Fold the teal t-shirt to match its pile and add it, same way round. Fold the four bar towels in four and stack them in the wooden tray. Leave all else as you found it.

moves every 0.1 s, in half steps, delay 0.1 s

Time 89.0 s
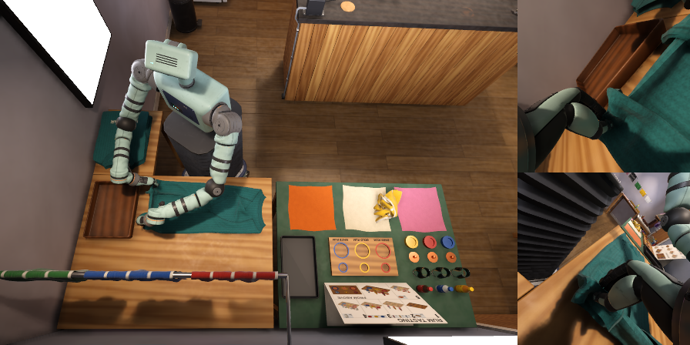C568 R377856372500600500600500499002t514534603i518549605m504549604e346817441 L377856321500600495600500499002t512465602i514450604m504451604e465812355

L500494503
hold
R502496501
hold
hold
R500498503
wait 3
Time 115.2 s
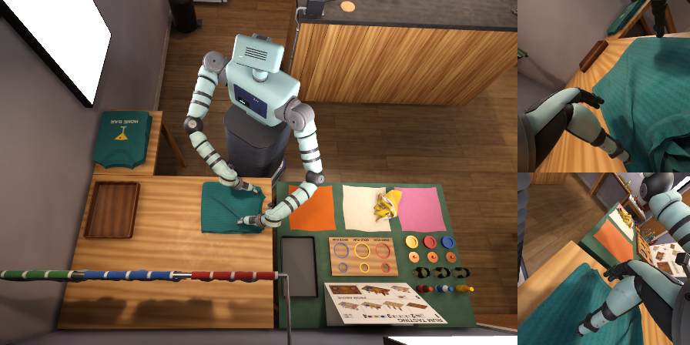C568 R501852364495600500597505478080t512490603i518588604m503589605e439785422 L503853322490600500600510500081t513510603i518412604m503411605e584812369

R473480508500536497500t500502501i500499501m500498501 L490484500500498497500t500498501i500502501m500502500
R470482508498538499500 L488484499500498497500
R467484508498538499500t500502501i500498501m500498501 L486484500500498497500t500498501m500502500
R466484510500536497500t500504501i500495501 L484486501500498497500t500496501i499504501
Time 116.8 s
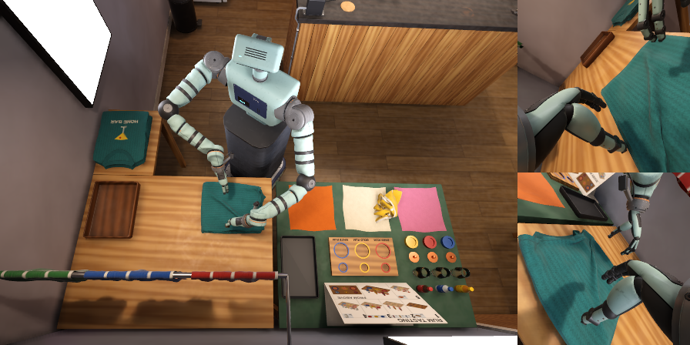C568 R472844369500600500519500402068t513501606i517581606m503581605e412772434 L489846318499600500600501507067t513500606i518422606m503419605e571808362

R480498503499538502500t500501500i500499500m500498500 L483494500498496499500t500501500i500499500m500501500
R484498501499536502500t500496499i500502499m500501500 L483496500498496499500t500504499i500497500m500499500
R486496500500536500500e507504493 L483494500500496500500t500502499i500498500
R484498498500538500500e511502491 L483494500500494500500
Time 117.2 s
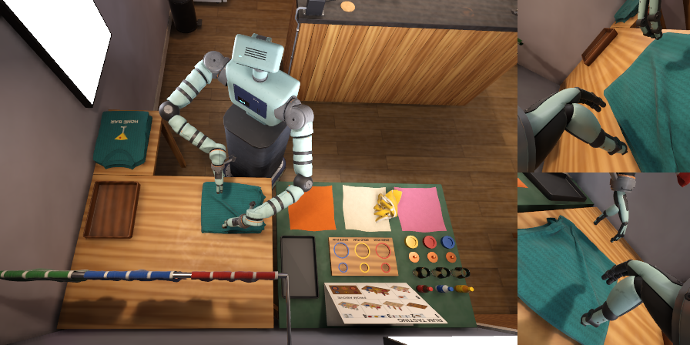C568 R468844369500600500491500400067t513500605i517580605m503580605e412775434 L485845318500600500599500510069t513501605i518420606m503420605e568807361

R482498497500538500500e511504491 L483494500
R483496496500536500500e514504490 L481494499500496500500
R483498496499536502500e515506489 L483496500500494500500
R485496494499538502500e519504487 L483494500498494499500
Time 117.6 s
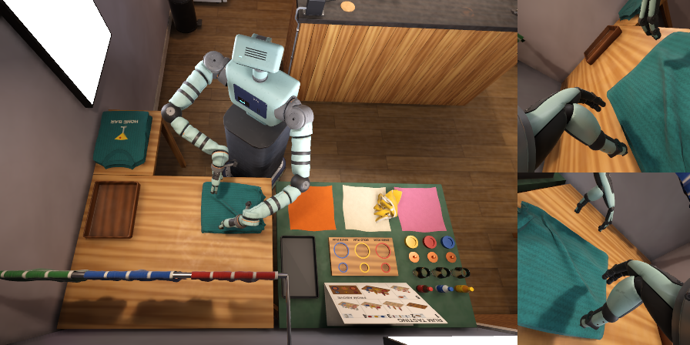C568 R464844368500600500463500407070t513498604i517581605m503580605e415776432 L481845317500600500599500514070t513502604i518420605m503419605e564807360

R486498492500538500500 L482496502500496500500
R487496491500536500500 L480494501499496502500
R489496492500536500500 L481494499499494502500
R490496490500536500500 L481494499500494500500
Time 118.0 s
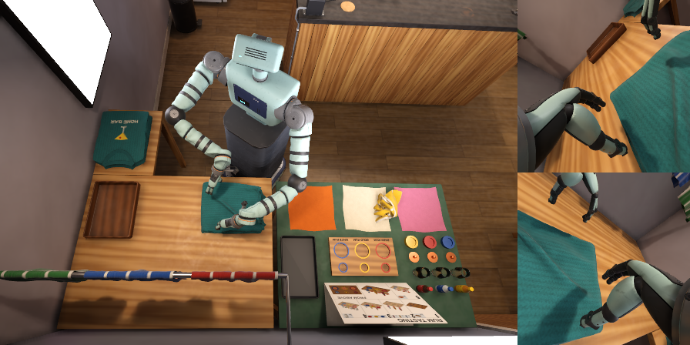C568 R461844365500600500438500421070t513498604i517581605m503580605e419777429 L477845316500600500598500518070t513502604i518420605m503419605e561806360

R489498487499536502500 L480496501498496499500
R489498487499538502500 L480496501498496499500
R491496489500538500500 L482496502500494500500
R492496487500536500500 L480496501500494500500
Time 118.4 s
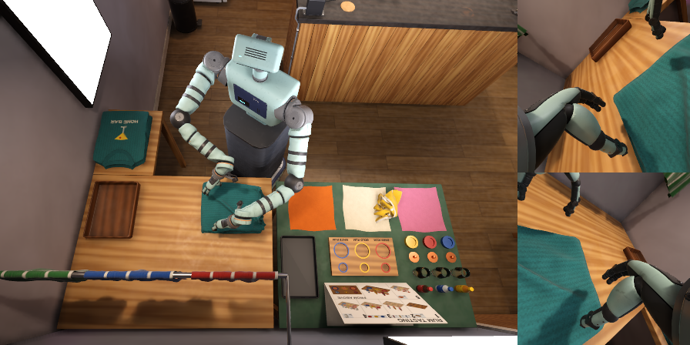C568 R459844362500600500418500442070t513498604i517581605m503580605e425778426 L473845316500600500598500522070t513502604i518420605m503419605e557806359

R493496485500534500500 L480496501
R495496489499528502500 L484496501499496502500
R497498493499522502500 L489496502
hold
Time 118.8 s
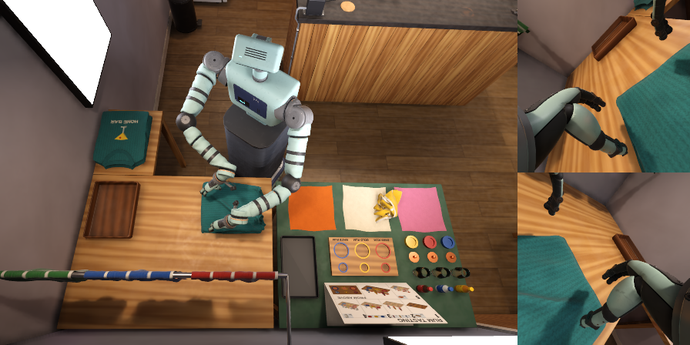C568 R457844359500600500407500463070t513498604i517581605m503580605e432778422 L469845315500600500597500525070t513502604i518420605m503419605e553805359

hold
hold
B498503499
B491511496
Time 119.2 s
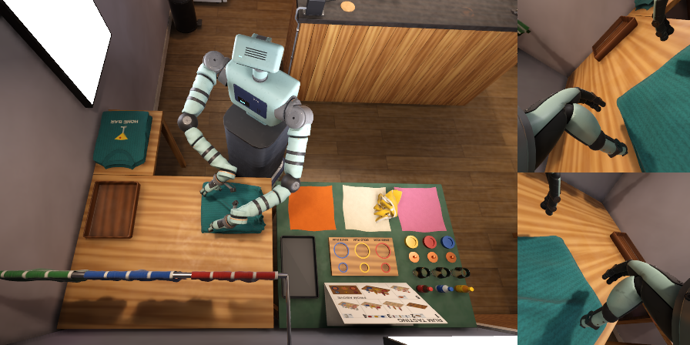C568 R457845359500600500406500466070t513498604i517581605m503580605e434778422 L469845315500600500597500525070t513502604i518420605m503419605e553805359

B482521493
B473532489
L515492503 B467540486
R513492502 B464544485
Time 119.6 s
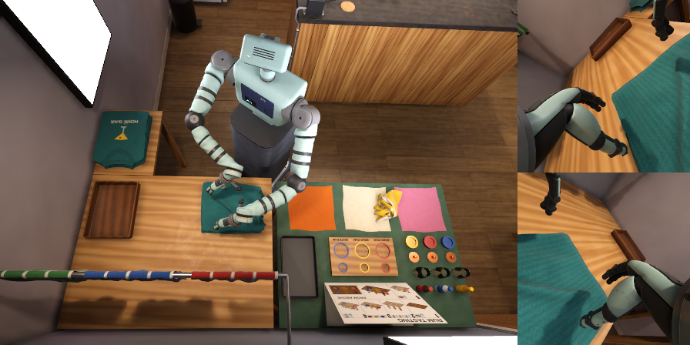C568 R471845362500600500405500469070t513498604i517581605m503580605e450778425 L481844318500600500598500522070t513502604i518420605m503419605e567806359

B463544485
B465542486
B470536488
B477528490
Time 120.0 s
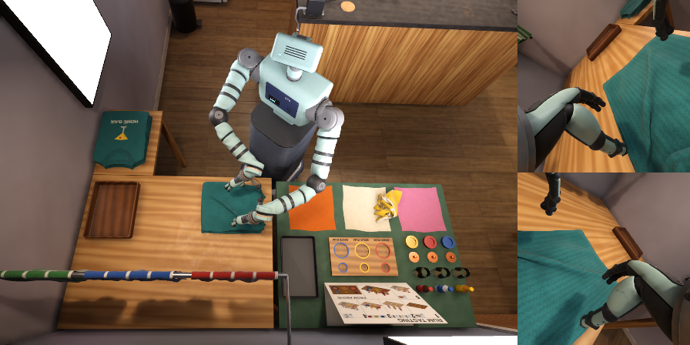C568 R492844365499600500404499473070t513498604i517581605m503580605e471778430 L500844321499600500598501518070t513502604i518420605m503419605e585805359

B485518494
B494508497
B496509494
B491521485
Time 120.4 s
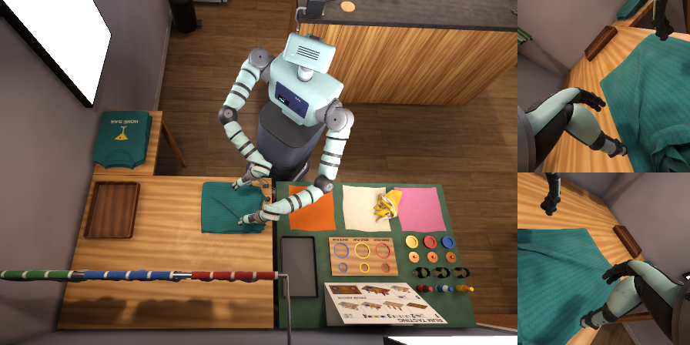C568 R496844366500600500403500474070t513498604i517581605m503580605e477778431 L504844322499600500599501516070t513502604i518420605m503419605e590805359

B485534476
B480544470
B478550467
B478551466
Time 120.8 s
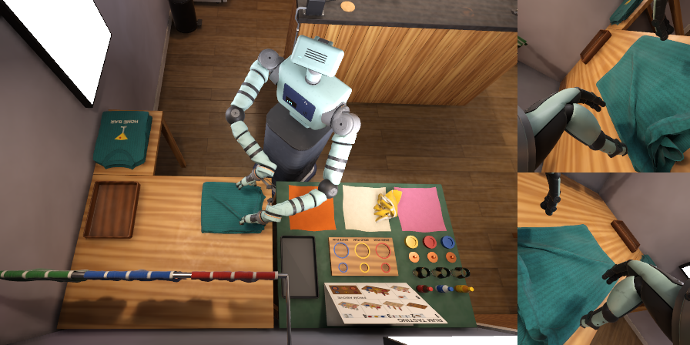C568 R505844367500600500402500482070t513498604i517581605m503580605e490778432 L509844322500600500600500509070t513502604i518419605m503419605e598806352

B480546469
L486500502500500497500 B484536475
B490523484
hold
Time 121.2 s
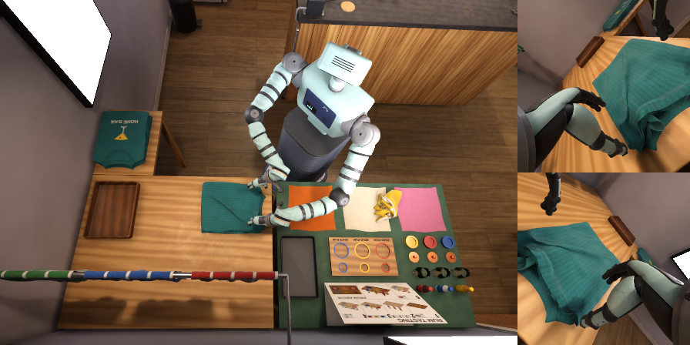C568 R516844365499600500400499491070t513498604i517581605m503580605e507778433 L516844320500600500600500500070t513502604i518419605m503419605e607805343

L497496508
hold
hold
hold
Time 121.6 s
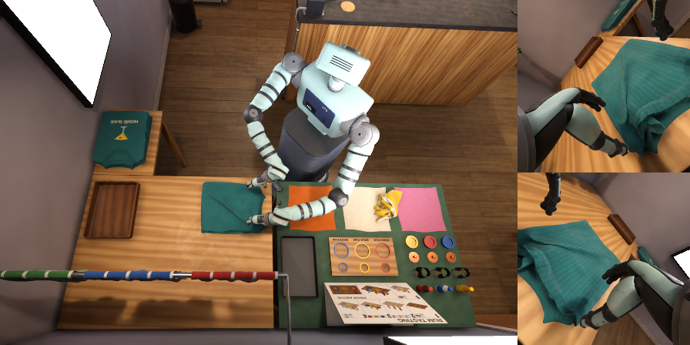C568 R515845366500600500400500491070t513498604i517581605m503580605e508778433 L515844321501600500600499499070t513502604i518419605m503419605e608805342

hold
hold
hold
hold
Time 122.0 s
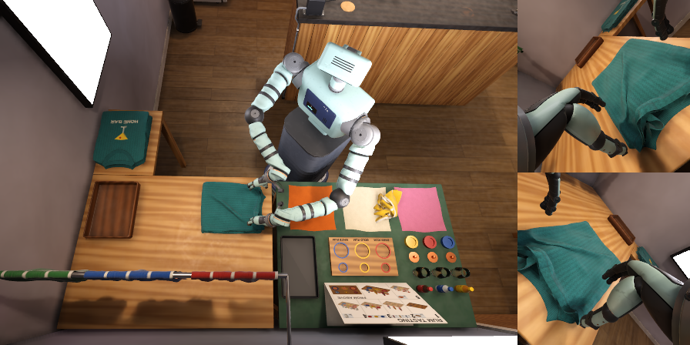C568 R516844365500600500400500491070t513498604i517581605m503580605e509778432 L516844320500600500600500500070t513502604i518419605m503419605e608805342

hold
R501504506499500502500 L502504501
R501514506 L502514497500500503500
R501524506499500504500 L500524493499500504500
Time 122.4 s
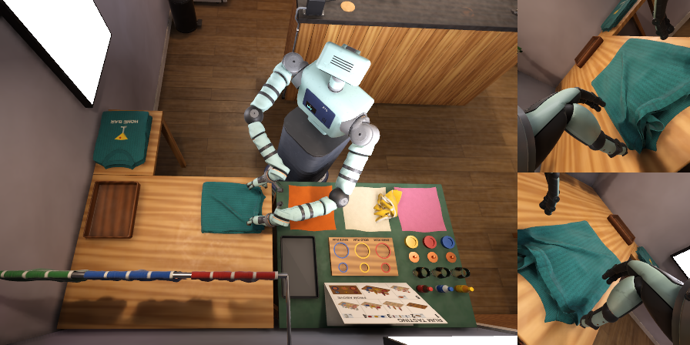C568 R516846366499600500400499491070t513498604i517581605m503580605e509779433 L516846320500600500600500500070t513502604i518419605m503419605e608805342

R501532508501500506500 L500532493498500506500
R500536510498500506500 L499536494500500507500
R499536509498502506500 L500536497500500507500
R500536507498502506500 L500534497498500506500
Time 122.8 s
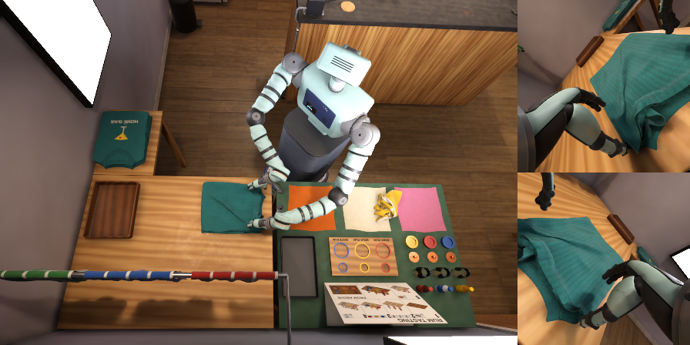C568 R516854367494600500401494492070t513498604i517581605m503580605e512784432 L515855318495600500600505499070t513502604i518419605m503419605e608809345

R501534506498500506500 L501534498499500504500
R502534504 L502534501499500504500
R500536503500500503500 L500532503
R499536504 L500532503
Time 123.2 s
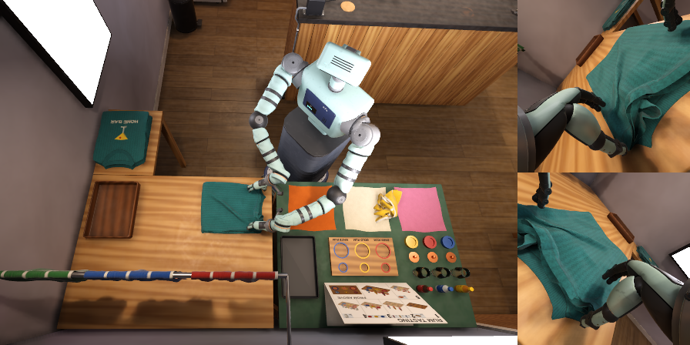C568 R515862367492600499401492492070t513498604i517581605m503580605e515788432 L516862317492600500600508499070t513502604i518419605m503419605e608811347

R499534504 L500532503
R500526503 L500526503
R500516503 L500518503
R500508503
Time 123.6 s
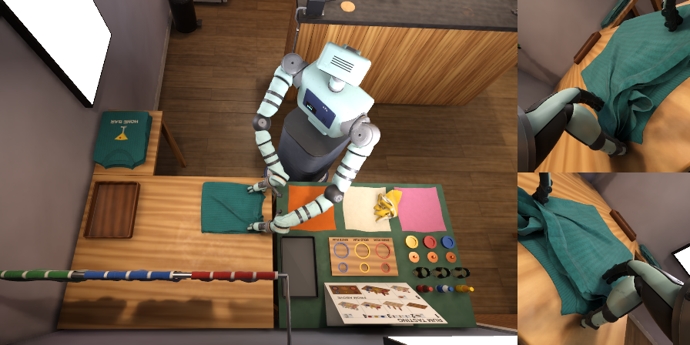C568 R515869367491600500401491492070t513498604i517581605m503580605e519793432 L515869317491600500600509499071t513502604i518420605m503419605e605813349

hold
hold
hold
Ri501499501 L500502503501500498500m500502501
hold
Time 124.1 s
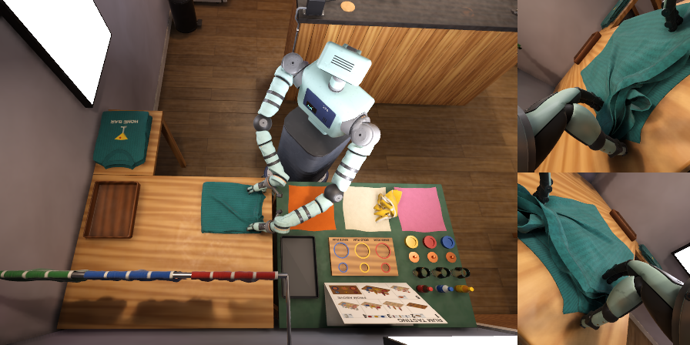C568 R515870367491600499401491492070t513498604i517581605m503581605e520794432 L515869317491600499600509499071t513502604i518419605m503418605e605813350

Rt500502500i500497500m500497500 Lt500497500i500503500m500504501
R498500503t500507501i500495501e498510506 L499502502500500500500t500493501i500504500m500503500
R496500502t500502500i500499500e499514509 L496502502500500503500t500497500i500502500m500502500
R494502501t500502500i500499500e500512507 L496502502500500503500t500498500
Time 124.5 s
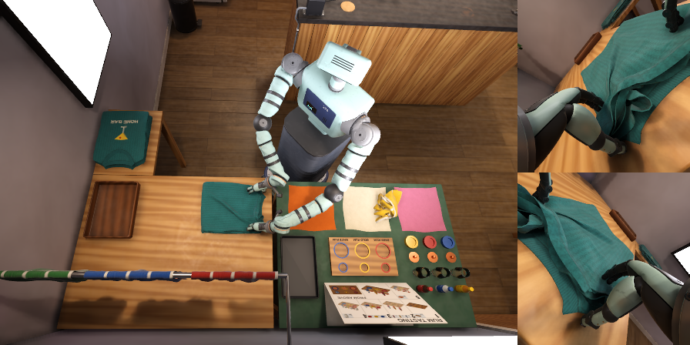C568 R515870368490600499401490492067t513500605i518579605m503580605e520795433 L515869317490599500599510500067t513500605i518421605m503420605e605813350

R494502501499500502500t500513500i500491500m500495500e503512507 L496502502t501484500i500509501m500505500
R493500503t501527498i500482500m500490500 L496502502500500500500t501471498i500518500m500509500
R492502501t502535494i500477498m501488499 L493504503499500502500t502464494i499523498m500512499
R494502501500500500500t502530492i500477496m500486498 L493502503500500503500t502470492i499523496m500514499
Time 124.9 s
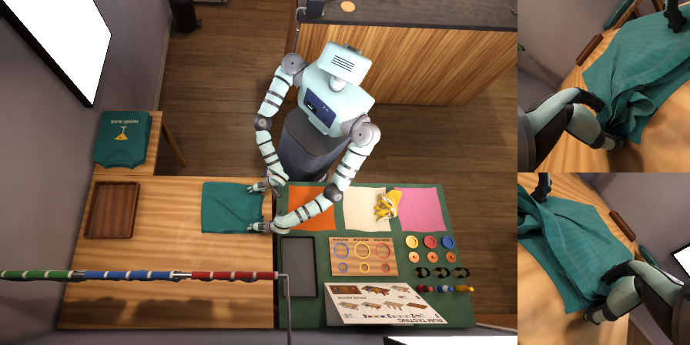C568 R514870367490599499401490492049t513512605i518572606m503574605e519797434 L514869317488599500599512500049t513488605i518428606m503425605e604813350

R498502503499500502500i500481496m500488499e505510503 L498502503t501483494i500519496m500512499
R499502502t500502499i500491498m500495500e504510505 L500502503499500502500t500498499i500509498m500506499
R499502502502500501500t499488504i500500501m500500501 L499502502499500502500t498511503i501500500m500502500
R498500503502500501500t498478505i500507501m500505502 L497504500500500503500t498521504i500493501m500497501
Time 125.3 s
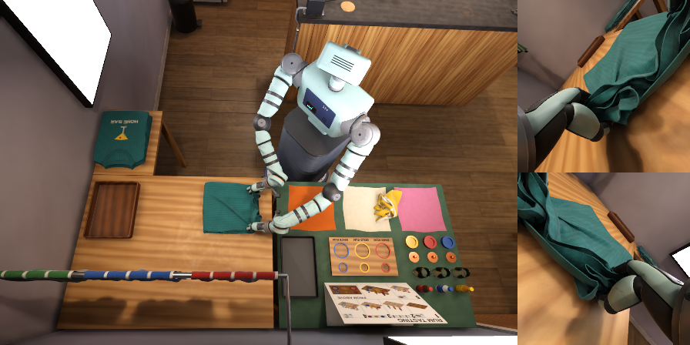C568 R512870367488599498401488492011t515536599i518557604m503561603e520798434 L512869318485599500599515500013t515465600i517442604m503438604e603813351

R496500502499500502500t498482504i500506501m500502502 L497502500500500503500t498517503i501494501m500499501
R493502503499500502500t499487502i500506501m500502502 L496502502499500502500t499513502i500494501m500499501
R492502501500500503500t500499500i500501501m500498501 L495502504499500502500t499502501i500499501m500501501
R492502501499500504500t500501500 L495502504499500504500t500496500i500501500m500500501
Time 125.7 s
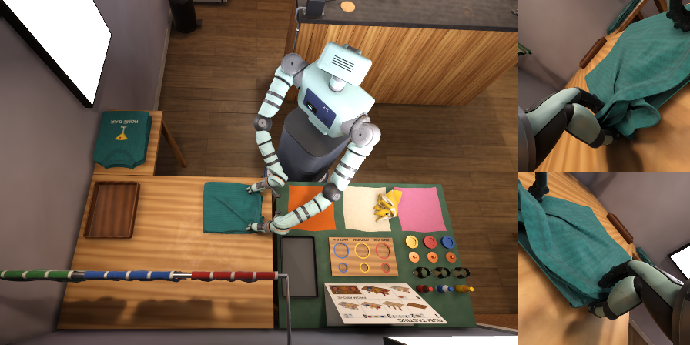C568 R512870367486599499401486492033t513516604i518562605m503562605e520798434 L512869317483598500598517500034t513484604i518438605m503437605e603813351

R493502503499500504500t500508499i500498500 L496504502501500506500t501485498i500508499m500503500
R492502501499500504500t501519496i500491498m500497499 L493504503501500506500t502474493i500514496m500507498
R492502501499500504500t502529491i499484495m500493497 L493504503500500507500t503469488i499519494m500510497
R493500503500500507500t503529488i499482494m500491497 L495502504t502476489i499517494m500509497
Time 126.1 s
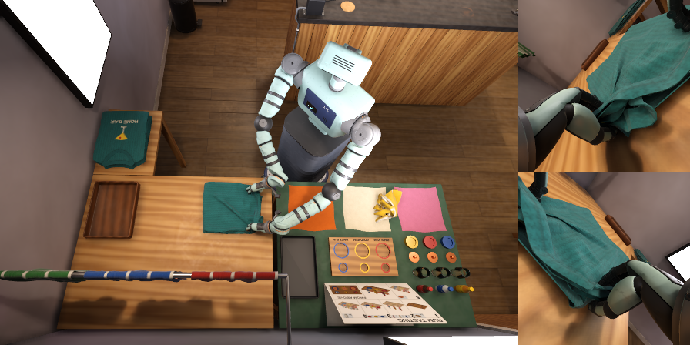C568 R511870367482598498402482492023t513523603i518558605m503559604e521798434 L510869317479598500598521500018t514472603i518444604m503440604e602814352

R496500502500500507500t502521491i500485495m500492498e510512503 L498500503500500503500t501483492i500516495m500508498
R496500502500500507500i500485495e509514504 L496500502t502483492
R495500504498500506500t502517492i500484494m501492498e505510503 L494502501t502482491i500516494m501507498
R493500503t502518491i499483494m501491498e503506502 L494502501t501480491i499517494m501507498
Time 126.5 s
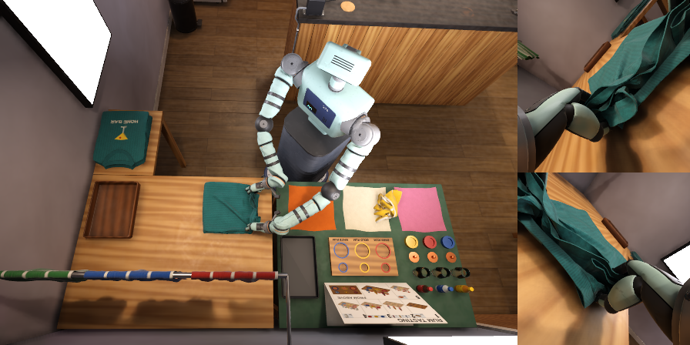C568 R509870367477597498403477492006t515536600i518553604m503555603e522800434 L509869318476597500597524500007t515466601i518447604m503445603e601814353

R493500503 L495502504m500507498
Rt501519490i499482493m500491497 Li498518493m500508498
R496502502t501520490i499482493m500491497 Lt501479490
Lt502478489i500519493m500508498
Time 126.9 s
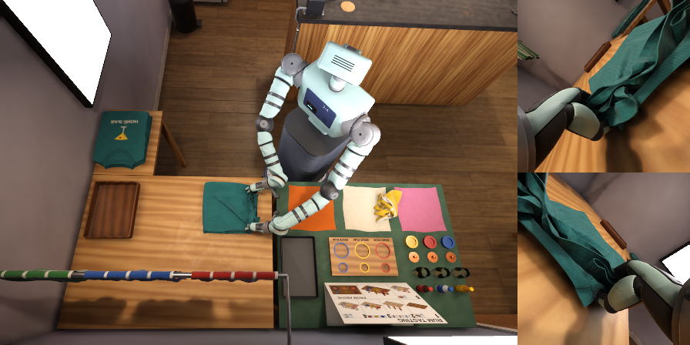C568 R508870367476597497403476492005t515536601i518553604m504554604e522801435 L508869317476597500597524500006t515466602i517448604m503447604e600813353

Rm500490497
Ri499481493 Li500519492m501508497
Lt500476488i496519492m501509497
Rt502521489i499481492
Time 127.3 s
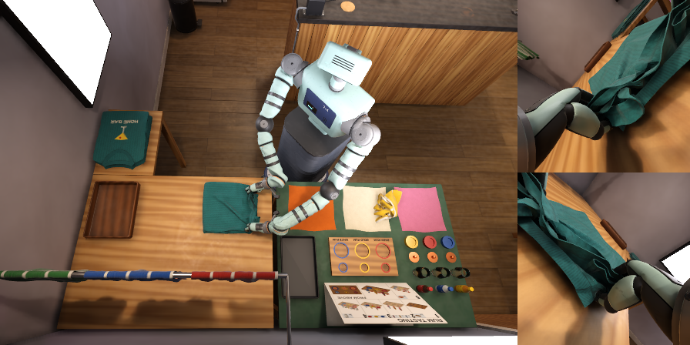C568 R508870367476597498403476492005t515535601i518552605m504553605e522801435 L508869317476597500597524500005t517466602i521449605m503448604e600813353

Rt502522489m500490496
L499504504t500475487
Lm500509496
Lt500474486
Ri499481492
R498496503 L499500504
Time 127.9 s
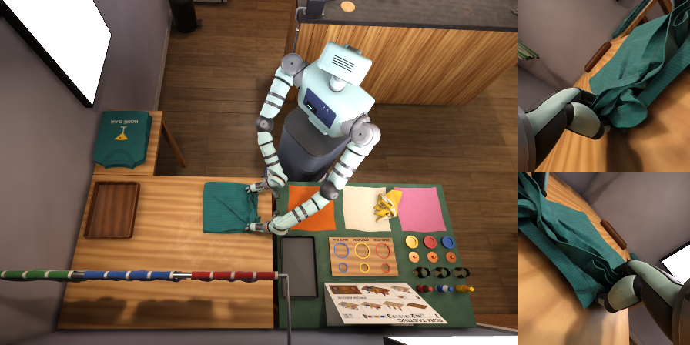C568 R508870367476597497403476492005t515535602i518552605m503553605e522801435 L508869317476597500597524500005t518467603i524451605m504449604e600813353

R498486503500500500500 L499490504500502500500
R495472504500500503500 L497476505499502502500
R492458504t501523488 L495458504498500503500
R492448504500500503500 L495448504
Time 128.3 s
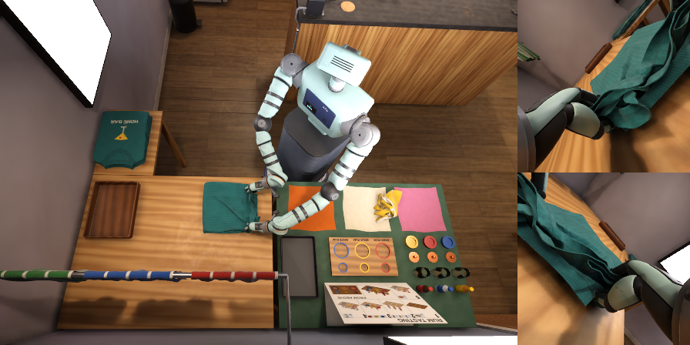C568 R507866367475597498404475492005t515535602i520552605m503553605e520800435 L507866317475597500597525500005t517467603i525451605m504449604e601813352

R492446504499500504500m501489495 L494446505500500503500
R492448504i497480491e477478501 L492446504501500506500
R488448504500500503500e478476499 L488448504
R486448502500500503500e480478501 L486450502500502503500
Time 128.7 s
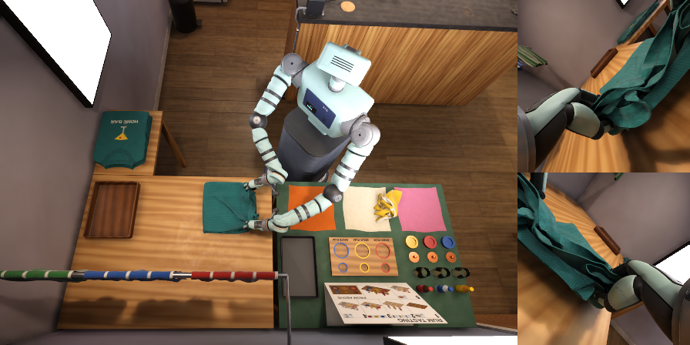C568 R505855367473596497404472492004t515535602i518552605m504553605e515796436 L505855317472596500596528500005t517467603i525451605m504449604e604812350

R486450502498502503500e482480502 L486448502500502503500
R485450504499502504500 L485446504499500504500
R485450504 L485450504
R485454504 L485454504500500503500
